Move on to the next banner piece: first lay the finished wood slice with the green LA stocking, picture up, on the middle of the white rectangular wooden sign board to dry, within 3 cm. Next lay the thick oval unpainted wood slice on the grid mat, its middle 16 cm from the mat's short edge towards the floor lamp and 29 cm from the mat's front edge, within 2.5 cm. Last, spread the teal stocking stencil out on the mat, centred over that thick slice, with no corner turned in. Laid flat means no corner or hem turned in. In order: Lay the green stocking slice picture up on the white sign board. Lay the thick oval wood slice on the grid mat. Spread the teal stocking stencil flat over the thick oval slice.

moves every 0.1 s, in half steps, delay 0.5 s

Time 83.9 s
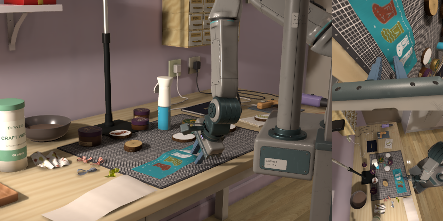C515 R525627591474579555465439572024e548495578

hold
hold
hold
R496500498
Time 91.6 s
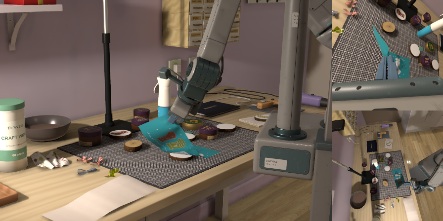C515 R506594585468570564536447576002e561476568

R523466546497500503500
R523466546
R521466545497498501500
R519470540
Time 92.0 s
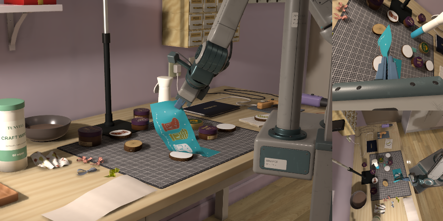C515 R511586594466571562537450578001e573468570

R518476533499500502500
R509486519499500502500
hold
hold
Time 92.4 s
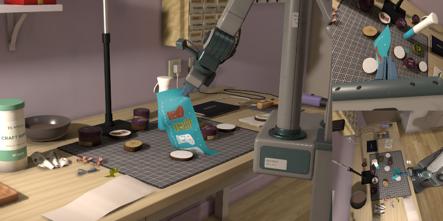C515 R516579605464571561538452579001e583462570

hold
hold
hold
hold
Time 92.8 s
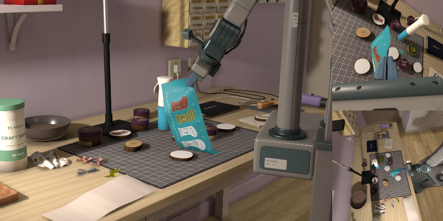C515 R519574612463572559538453580001e590459568

R501498503
R509488515499500502500
R517474530501500503500
R526458545502498505500
R529446557501496507500
R530438560501496507500
R525434556501496507500
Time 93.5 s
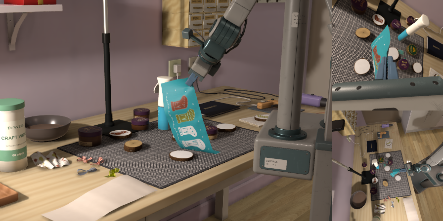C515 R519573612463572559538453580001e590459568

R503432554500498509500
R476436557498500508500
R447462563497502505500
R424490569497504503500
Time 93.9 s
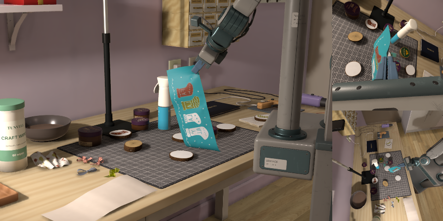C515 R524564623459570559538454580001e598456565

R415502573497504503500
R416502572497504503500
R421500567497504503500
R424502564497504503500
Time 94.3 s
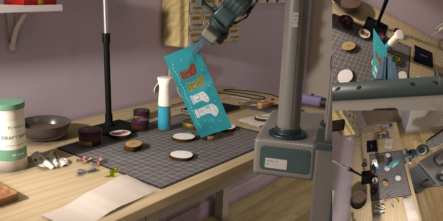C515 R523550635454567558540457581001e605454561

R441502552497504503500
R462500535
R482498516
hold
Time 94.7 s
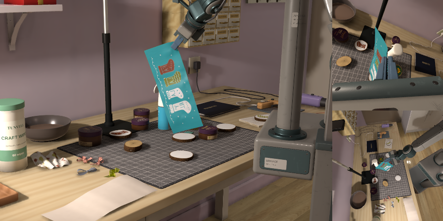C515 R503551652455569557543461581001e591462578

hold
hold
hold
hold
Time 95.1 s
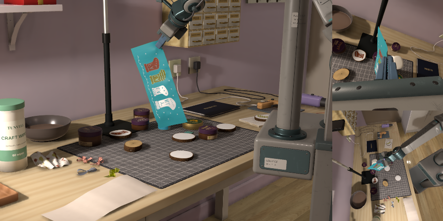C515 R493551660455569557545462581001e587468587

hold
hold
hold
hold
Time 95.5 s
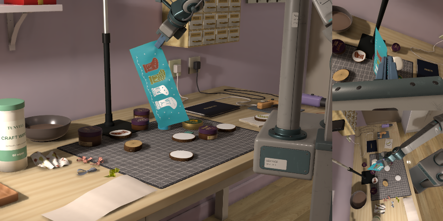C515 R493551660455569557545462581001e586469587

hold
hold
hold
hold
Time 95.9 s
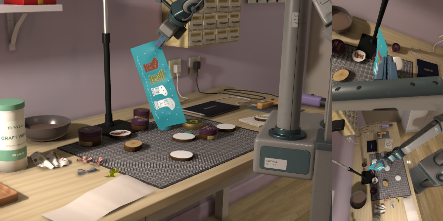C515 R493551660455569557545462581001e586469587

hold
hold
hold
hold
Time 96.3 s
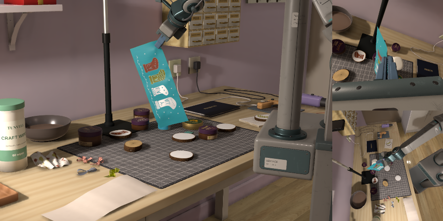C515 R493551660455569557545462581001e586469587

R496504500500504500500
R493508501500508500500
R490512502500510500500
R490512502500510500500
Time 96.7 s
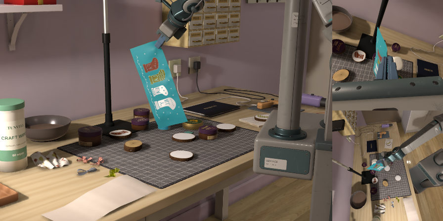C515 R493551660455569557545462581001e586469587

R491514500500510500500
R491514496500508500500
R491514491
R492516488
R490522480
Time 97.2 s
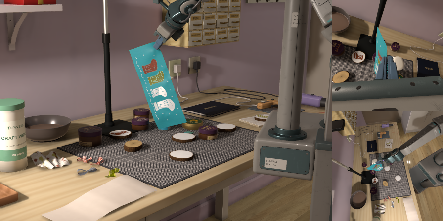C515 R492553660458569559549462579001e584470587

R486526474
R487528472e476506485
R487528472
R487526472
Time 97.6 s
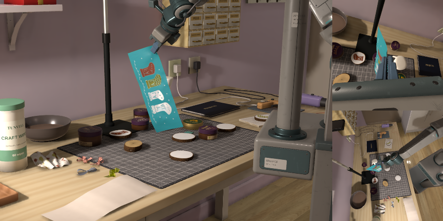C515 R490556660462569561553462576001e580472587

R487528470
R492532465
R494536460
R498540453499500502500
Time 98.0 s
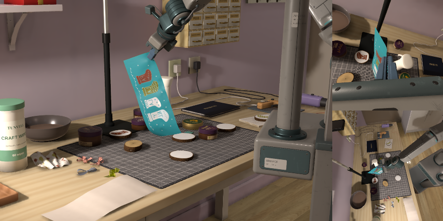C515 R487561655462569561553462576001e576473585

R500540452
R500534458
R500526467
R501516483
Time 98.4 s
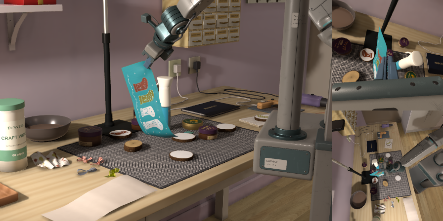C515 R485568648462569561553462576001e571474582

hold
R500500500
hold
hold
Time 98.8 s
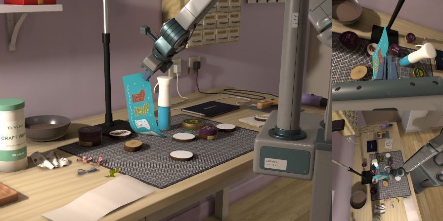C515 R484576638461569561553463576001e568475579

hold
hold
hold
hold
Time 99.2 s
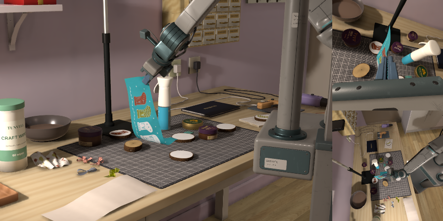C515 R484578636461569561553463576001e567476579

hold
hold
R494512489
R484528477
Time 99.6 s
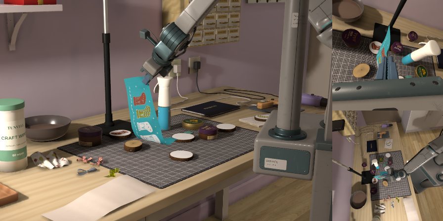C515 R484578636461569561553463576001e567476579

R474544466
R467552456
R463558446503500495500
R461560440506502487500
R459560435508502482500e436554466
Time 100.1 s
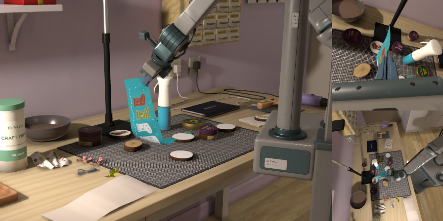C515 R483580635461569561553463576001e566476579

R459558432509500480500
R460558433509500480500
R463558437508500482500
R468554446508500482500
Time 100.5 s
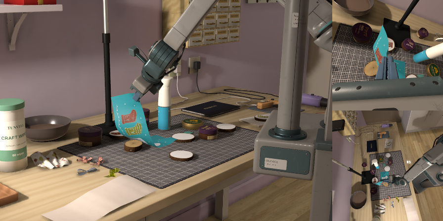C515 R476591625463569562552460575001e557484578

R475550458508500482500
R480550467508500484500
R485552471506498483500
R489548477503496484500
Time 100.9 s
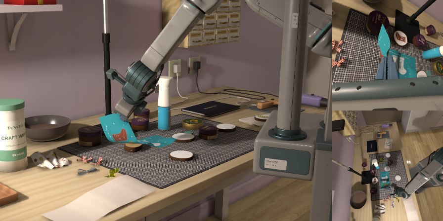C515 R467604610474569567546448572001e544496571

R491544485500496487500
R495540491498496490500
R498536495497494492500
R499520497
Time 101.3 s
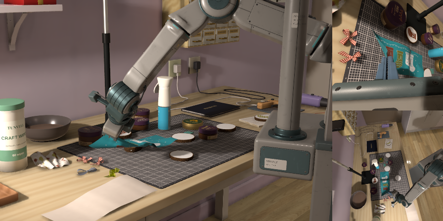C515 R462617601484568571537437568001e533514564

R499506502501500498500
hold
R500500500500500500500
hold
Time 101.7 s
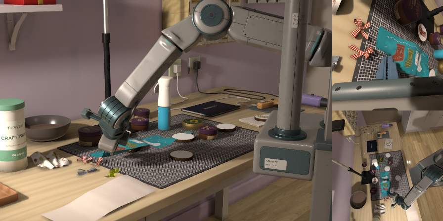C515 R460625598488570571530435570001e530521563

R503500497
R510500493
R510500492
R509498491
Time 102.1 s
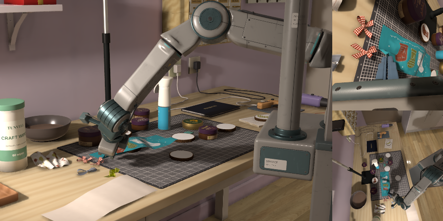C515 R460627598488570571528434570002e530524563

hold
hold
R503500499
hold
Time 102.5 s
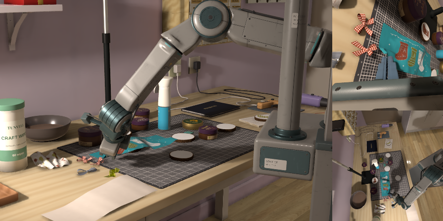C515 R461627597488570570528434570001e530523563

hold
R501498498500500500511
hold
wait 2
R503500499
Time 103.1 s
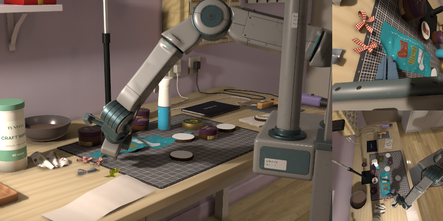C515 R462627596488570570528434570001e530522563

R510504493
R516506483
R521506474
R521500470
R521490468
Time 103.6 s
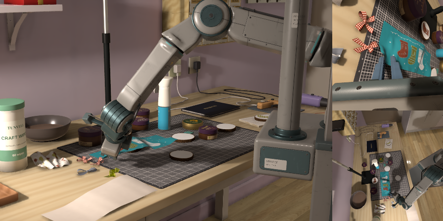C515 R462627596488570570528434570012e530522563

R521476468
R522454466e514450480
R523432464
R523424464
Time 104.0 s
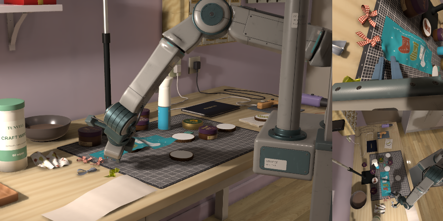C515 R466628592488570570528434570012e530520561

R521430468
R515446476
R510464483
R506482492
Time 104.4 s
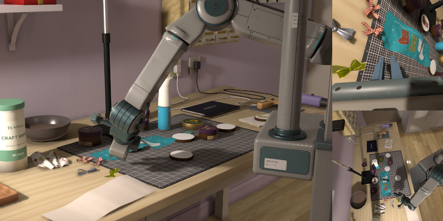C515 R470622586487570570528434570012e532513558

hold
hold
hold
R500500500500500500540
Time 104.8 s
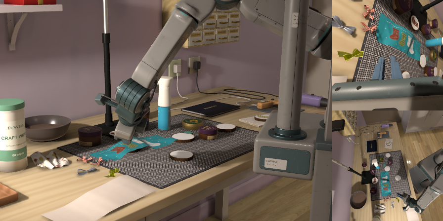C515 R474608579487570570528434570012e537501555

R500500500500500500540
R500500500500500500540
R500500500500500500531
hold
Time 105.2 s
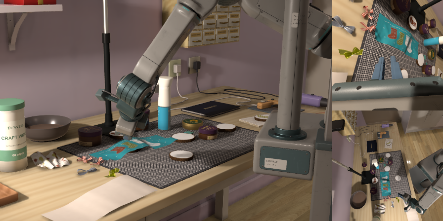C515 R475606578488570570528434570012e538499555

hold
hold
hold
hold
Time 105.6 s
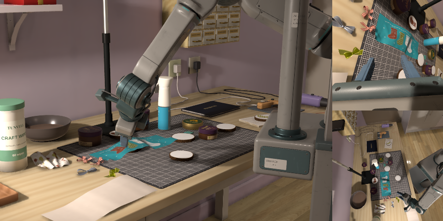C515 R475606578488570570528434570073e538499555

hold
hold
hold
hold
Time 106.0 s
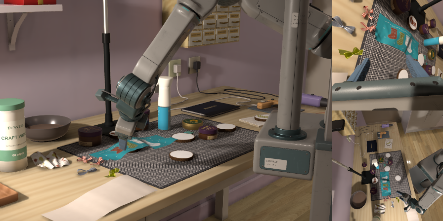C515 R475606578488570570528434570080e538499555

hold
hold
hold
hold
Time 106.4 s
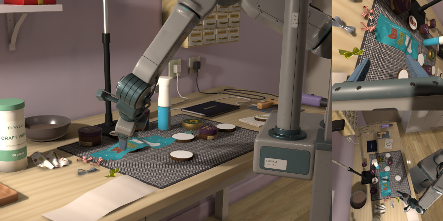C515 R475606578488570570528434570080e538499555

done
